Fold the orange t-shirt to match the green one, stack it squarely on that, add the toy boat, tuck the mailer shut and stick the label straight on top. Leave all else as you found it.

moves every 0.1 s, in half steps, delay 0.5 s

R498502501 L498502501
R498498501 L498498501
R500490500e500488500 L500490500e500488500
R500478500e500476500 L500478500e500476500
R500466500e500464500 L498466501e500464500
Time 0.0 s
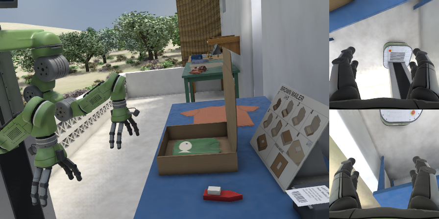C515 R404607448500600500543500590126t518426647i518574647m482574647r482426647e338572477 L444606541500600500457500410126t518574647i518426647m482426647r482574647e377572568

R498456501e500456500 L498456501e500456500
R498448501e500448500 L498448501e500454500
R498448501e500448500 L500448500e500454500
R498452501e500452500 L500452500e500456500
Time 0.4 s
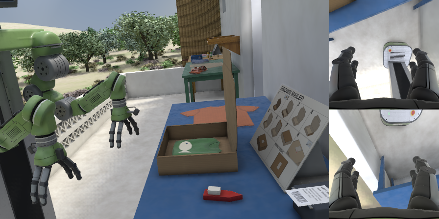C515 R404605448500600500543500590126t518426647i518574647m482574647r482426647e338571477 L444605541500600500457500410126t518574647i518426647m482426647r482574647e377571568

R498458501e500456500 L498456501e500456500
R500456500e500454500 L498454501e498456501
R500456500e500454500 L498456501e500456500
R498456501e500454500 L498456501e500456500
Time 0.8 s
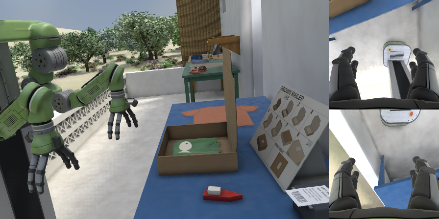C515 R404594448500600500543500590126t518426647i518574647m482574647r482426647e338561477 L444594541500600500457500410126t518574647i518426647m482426647r482574647e377562568

R498456501e500454500 L500454500e500456500
R498454501e500452500 L500454500e500456500
R500454500e500454500 L498454501e500456500
R500454500e500454500 L498454501e498456501
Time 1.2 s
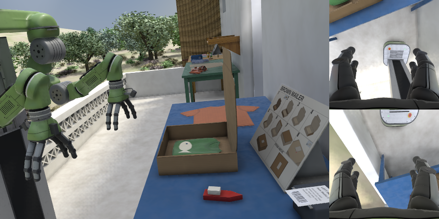C515 R404584448500600500543500590126t518426647i518574647m482574647r482426647e338551477 L444584541501600500457500410126t518574647i518426647m482426647r482574647e377552568

R498456501e500456500 L498456501e500456500
R498458501e498456501 L500458500e500456500
R498462501e500460500 L500462500e500456500
R498472501e500468500 L498470501e498464501
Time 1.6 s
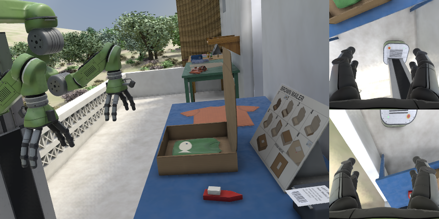C515 R404574448500600500543500590126t518426647i518574647m482574647r482426647e338541477 L444574541500600500457500410126t518574647i518426647m482426647r482574647e377542568

R500484500e500480500 L498482501e498478501
R500494500
hold
hold
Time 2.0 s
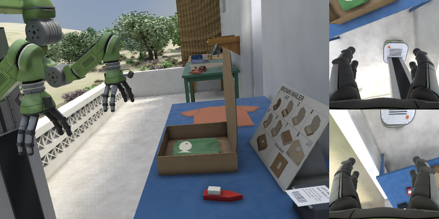C515 R404565448500600500543500590126t518426647i518574647m482574647r482426647e338531477 L444565541500600500457500410126t518574647i518426647m482426647r482574647e377532568

hold
R505498498 L506494495498500495500
R516494491 L517486490494500487500
R527490486 L528478485491500480500
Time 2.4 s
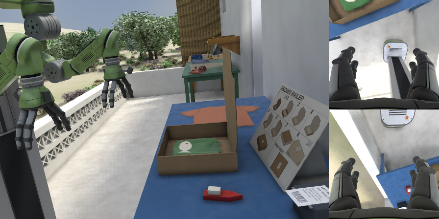C515 R404562448500600500543500590126t518426647i518574647m482574647r482426647e338527477 L444562541500600500457500410126t518574647i518426647m482426647r482574647e377527568

R534490483 L537474479487500475500
R538488483 L540472478485500472500e502520499
R540488482e522490490 L542470477487500471500e500516500
R538488481 L540470478487500471500
R536486482 L540470478486500469500
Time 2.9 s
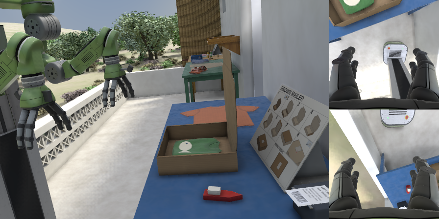C515 R405561447500600500543500590126t518426647i518574647m482574647r482426647e340526476 L446560540504600498457500410126t518574647i518426647m482426647r482574647e378528568

R537482484 L540470478486500469500e498516501
R535480485 L540470478485500472500
R533476485 L540456476485500472500
R531476486 L539442474487500471500
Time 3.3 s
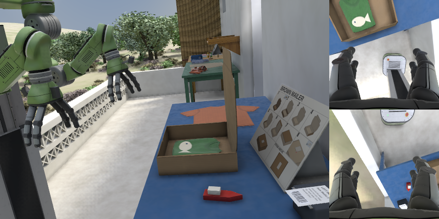C515 R414558443500600500543500590126t518426647i518574647m482574647r482426647e348523472 L455554535523597489457500410126t518574647i518426647m482426647r482574647e379532567

R530474484 L538436472487500471500
R530472484 L539436474487500471500
R530474484 L541436473485500472500
R531474486 L541434473484500470500
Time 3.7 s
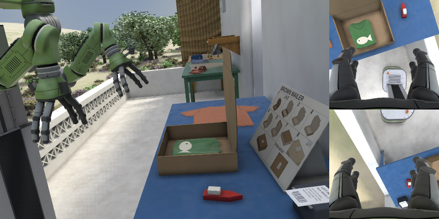C515 R422555439499600500543500590126t518426647i518574647m482574647r482426647e356519469 L465547530543588479457500410126t518574647i518426647m482426647r482574647e379536567

R531474486 L539436474486500469500
R529472487e526468489 L537438475487500471500
R524478489e520470491 L530450478489500476500
R516486493e513478494 L521464484492500482500
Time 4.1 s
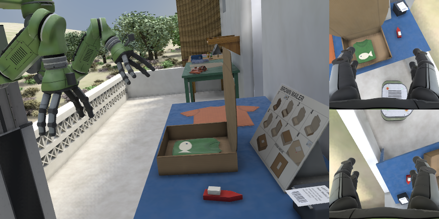C515 R428549436499600500543500590126t518426647i518574647m482574647r482426647e363514465 L474534524560575471457500410126t518574647i518426647m482426647r482574647e383538565

R505494498 L509480491
hold
hold
R498500501 Le505512498
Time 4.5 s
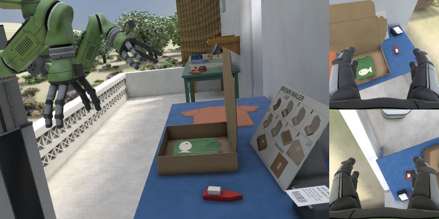C515 R435543433499600500543500590126t518426647i518574647m482574647r482426647e370508462 L483519518574557465457500410126t518574647i518426647m482426647r482574647e388538562

hold
hold
hold
hold
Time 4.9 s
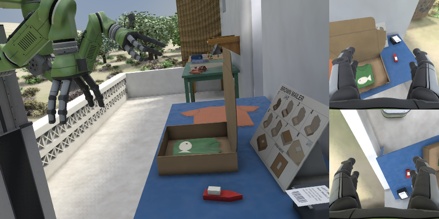C515 R438541432500600500543500590126t518426647i518574647m482574647r482426647e372504461 L486514515578550463457500410126t518574647i518426647m482426647r482574647e389538561

R495500502
L495502502
R496502502
hold
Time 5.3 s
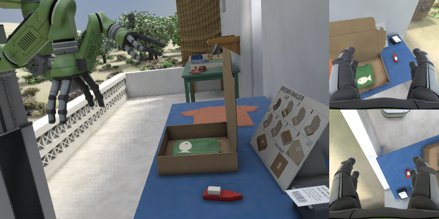C515 R438541431500600500543500590126t518426647i518574647m482574647r482426647e372504461 L486514515578550463457500410126t518574647i518426647m482426647r482574647e390539561

hold
hold
B503500504
B510502517
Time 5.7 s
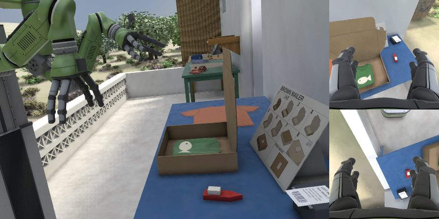C515 R438541432500600500543500590126t518426647i518574647m482574647r482426647e371504461 L486514515578550463457500410126t518574647i518426647m482426647r482574647e390539561

B521505535
B531507551
L512508503498500501500 B537508561
B540509566
B538510564
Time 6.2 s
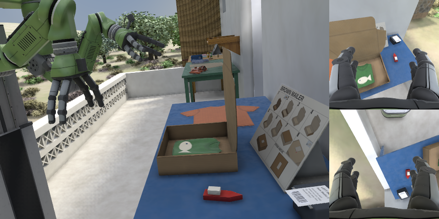C515 R438541432500600500543500590126t518426647i518574647m482574647r482426647e372505461 L486514516578550463457500410126t518574647i518426647m482426647r482574647e390539561

B534508557
B525506543
B515503526
hold
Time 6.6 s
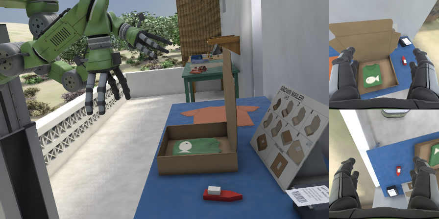C515 R462541445500600500530500595126t518426647i518574647m482574647r482426647e393505465 L499514535583550474470500405126t518574647i518426647m482426647r482574647e397539567

hold
hold
L497500499
hold
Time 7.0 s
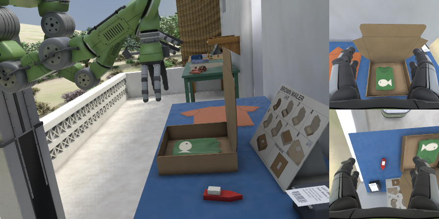C515 R491542466499600500514500599126t518426647i518574647m482574647r482426647e418504474 L512515561586550487486499401126t518574647i518426647m482426647r482574647e405539575

hold
hold
hold
hold
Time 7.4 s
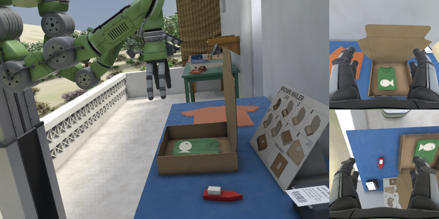C515 R492541468500600500513500599126t518426647i518574647m482574647r482426647e420505475 L511514563586550489487500401126t518574647i518426647m482426647r482574647e406539576

B500501500
B501505500
B502513500
B504521500
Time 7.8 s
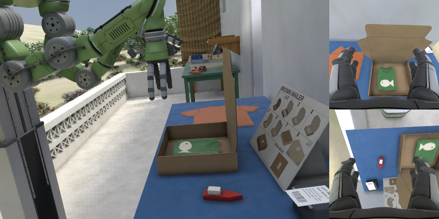C515 R493542468500600500513500599126t518426647i518574647m482574647r482426647e421505475 L513514563586550489487500401126t518574647i518426647m482426647r482574647e406539576

B506528500
B507535500
B508541500
B509547500
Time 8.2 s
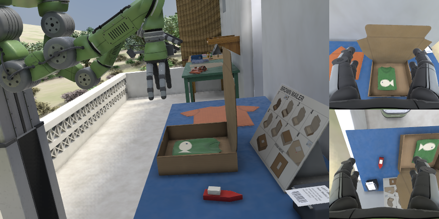C515 R493541468500600500513500599126t518426647i518574647m482574647r482426647e421505476 L512514563586550489488500401126t518574647i518426647m482426647r482574647e406539577

B510551500
B510556500
B511559501
B512562501
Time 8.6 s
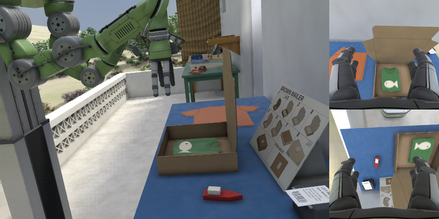C515 R497541479500600500513500599126t518426647i518574647m482574647r482426647e424505487 L516514574586550489488500401126t518574647i518426647m482426647r482574647e410539587

B513564500
B512565500
B512565500
B512564500
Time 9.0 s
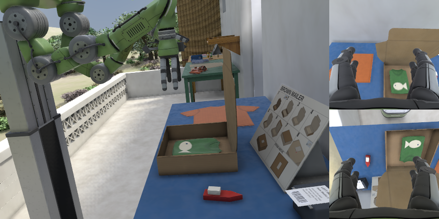C515 R503541500500600500513500599126t518426647i518574647m482574647r482426647e431505508 L523514595586550489488500401126t518574647i518426647m482426647r482574647e417539608

B512562500
B512559500
B511556500
B510552500
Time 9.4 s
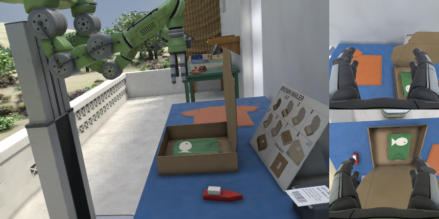C515 R512541527500600500512500599126t518426647i518574647m482574647r482426647e440505534 L531514621586550489488500401126t518574647i518426647m482426647r482574647e425539634

B508546501
B508540501
B507534500
B505528500
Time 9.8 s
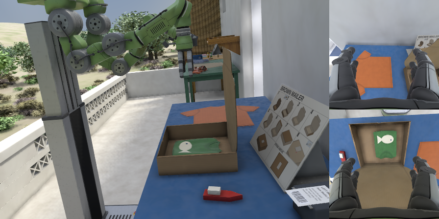C515 R520541553500600500512500599126t518426647i518574647m482574647r482426647e448505560 L540514648586550489488500401126t518574647i518426647m482426647r482574647e433539660

B503520500
B502512500
B502505500
hold
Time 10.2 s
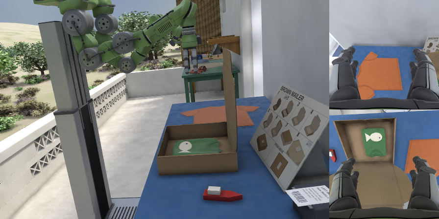C515 R527541573500600500512500599126t518426647i518574647m482574647r482426647e454505579 L546514668586550489488499401126t518574647i518426647m482426647r482574647e440539680

hold
hold
hold
hold
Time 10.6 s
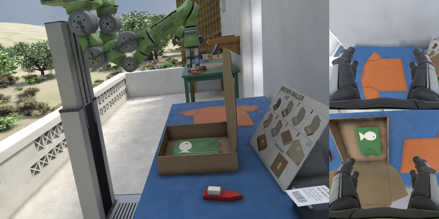C515 R530541582500600500512500599126t518426647i518574647m482574647r482426647e457505588 L549514677586550489488499401126t518574647i518426647m482426647r482574647e442539689

hold
hold
hold
R491506500500496500500t500503500i500497500m500497500r500503500 L490510498510506502500t500497500i500503500m500503500r500497500
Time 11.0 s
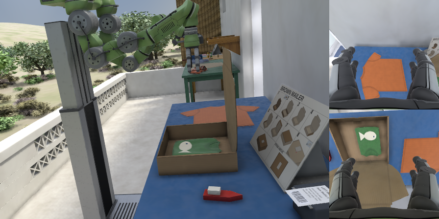C515 R530542581500600500512500599126t518426647i518574647m482574647r482426647e458505588 L549514675586550489488500401126t518574647i518426647m482426647r482574647e443539689

R485514500500492500500t500508500i500492500m500492500r500508500 L479520496521514504500t500492500i500509500m500509500r500491500
R477522502500486500500t500512500i500488500m500488500r500512500 L469532494534522507500t500488500i500512500m500512500r500488500
R470526502500484500500t500510500i500489500m500489500r500511500 L462540493542528510500t500489500i500511500m500511500r500489500
R470530500500482500500t500508500i500489500m500489500r500511500 L459544492546530510500t500492500i500511500m500511500r500489500
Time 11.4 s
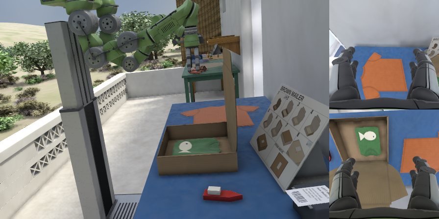C515 R530541581500600500512500599126t518426647i518574647m482574647r482426647e458505588 L549514676586550489488500401126t518574647i518426647m482426647r482574647e443539689

R470530500500482500500t500506500i500489500m500489500r500511500 L459544492546530510500t500494500i500511500m500511500r500489500
R470530500500482500500t500505500i500489500m500489500r500511500 L459546492544532511500t500495500i500511500m500511500r500489500
R470530500500482500500t500506500i500489500m500489500r500511500 L459546492542536510500t500495500i500511500m500511500r500489500
R470530500500482500500t500507500i500489500m500489500r500511500e472530501 L459544492542536510500t500493500i500511500m500511500r500489500e484504503
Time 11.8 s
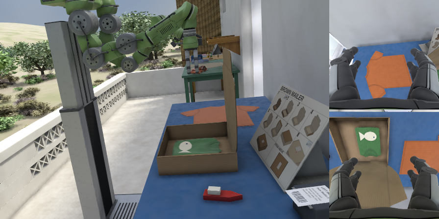C515 R527544581500600500507500600115t518434647i518566647m482566647r482434647e455507588 L546518675584554489479513403115t518566647i518435647m482435647r482565647e440540689

R470528502500482500500t500508500i500489500m500489500r500511500e485518500 L457544491542536512500t500492500i500511500m500511500r500489500e478510501
R470530502500482500500t500508500i500489500m500489500r500511500 L458544490542538510500t500491500i500512500m500512500r500489500
R470528500500480500500t500509500i500489500m500489500r500511500 L459544492540540511500t500491500i500511500m500511500r500489500
R470530500500480500500t500509500i500495500m500495500r500505500 L459546492538540512500t500491500i500505500m500505500r500495500
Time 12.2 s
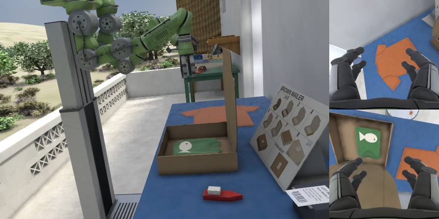C515 R521550581500600500493500600092t518444647i518552647m482552647r482448647e449512589 L537527674577563490456541420092t518556647i518448647m482448647r482552647e435542689

R470528500500482500500t500509500i500495500m500495500r500505500 L459542492535540511500t500491500i500505500m500505500r500495500
R470528500500482500500t500510500 L459542492535542511500t500493500i500501500m500501500r500499500
R470528500500482500500t500506498i500487497m500487497r500513497 L459542492535544511500t500494498i500513497m500513497r500487497
R470528500500482500500t500502500i500499500m500499500r500501500 L461540491534544511500t500498500i500501500m500501500r500498500
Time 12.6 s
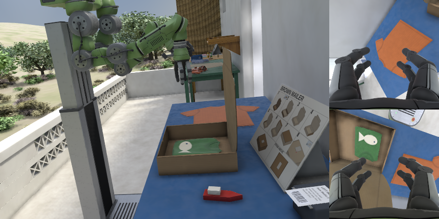C515 R515556582500600500480500598070t518453647i518539647m482539647r482461647e442516590 L528537672570571491435558451070t518547647i518461647m482461647r482539647e429544689

R470526502500482500500t500504499i500497499m500497499r500503499 L458540490534544511500t500497499i500504499m500504499r500496499
R470526502498482501500t500502501i500505501m500505501r500495501 L459540492531546510500t500498501i500495501m500495501r500505501
R470526502498482501500 L459538492531546510500
R471526500500482500500 L459538492529546511500
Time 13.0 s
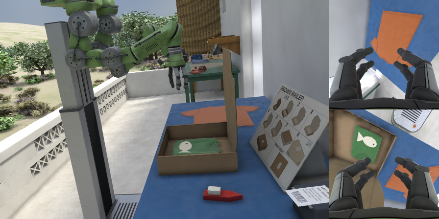C515 R509562582500600500466500594052t518464647i518532647m482532647r482468647e435520590 L520546670562578492421561490052t518536647i518468647m482468647r482533647e423546690

R471524500500482500500 L461538491529548511500r500501500
R470524500501482502500 L461538491526548510500
R470524502501482502500 L459536492525550511500
R470524502500482500500e486502502 L459536492525550511500e486510508
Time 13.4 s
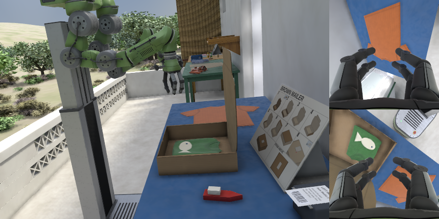C515 R503567582500600500454500589043t518469646i518528646m482528646r482472646e429524591 L511554668553584493421553531044t518532646i518472646m482472646r482528646e418547692

R470524500500480500500 L459534492525550511500
R470522500500480500500 L460534489522552510500
R470522500500482500500 L461532491520552511500
R472520501500482500500 L459532492518552512500
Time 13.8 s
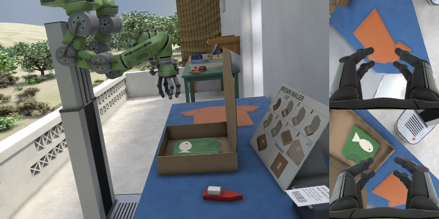C515 R497572582500600500442500582046t518469647i518531647m482531647r482469647e422526591 L502562667545589494435537566046t518531647i518469647m482469647r482531646e414548694

R472520501500482500500 L459532492517552510500
R471520500500482500500 L459532492517552510500
R470522500500482500500 L461530491517552510500
R470520502500482500500 L460530489516554511500
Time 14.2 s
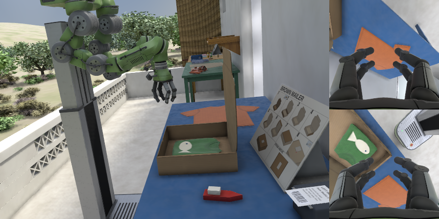C515 R491577582500600500431500573046t518469647i518531647m482531647r482469647e416527592 L494569665536593495463519591046t518531647i518469647m482469647r482531646e410549696

R470520502500482500500 L459528492514554511500
R472518501500482500500 L459526492511554510500
R471518500500482500500 L459526492511554510500
R470518500500482500500 L459528492511554510500
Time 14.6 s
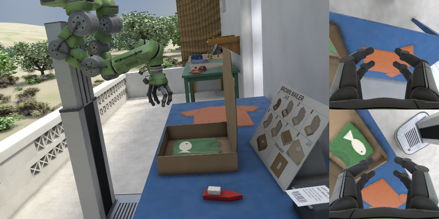C515 R485580583500600500422500563046t518469647i518531647m482531647r482469647e409528593 L485576663528596496500504600046t518531647i518469647m482469647r482531646e407550699

R470518500500482500500 L461526491510554509500
R472516501500482500500 L458526490509556509500
R472516501500482500500 L458524490506556508500
R470518502500482500500e484498503 L459526492506554508500e496510515
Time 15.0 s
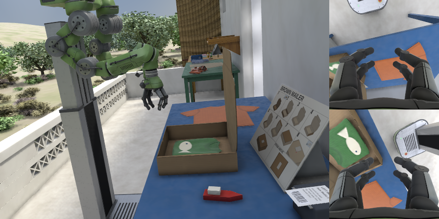C515 R479584583500600500414500552046t518469647i518531647m482531647r482469647e403529594 L476581661519598497539495592046t518531647i518469647m482469647r482531646e404550702

R471518500498480501500 L461526491506554508500
R471516500500480500500 L461524491506556508500
R472516501500482500500 L459524492504556509500
R472516501500482500500 L458522490501556508500
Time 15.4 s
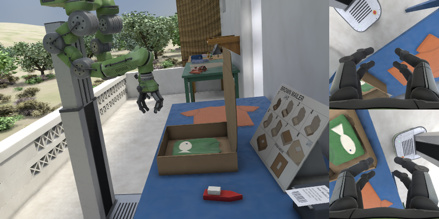C515 R473587583501600500408501540046t518469647i518531647m482531647r482469647e397529595 L467586659512599498573492568046t518531647i518469647m482469647r482531646e403550705

R472514501500482500500 L461522491501554506500
R476512500500486500500 L468518492502544504500
R485510500501490502500 L476516495502532504500
R491508500 L488510497502516504500
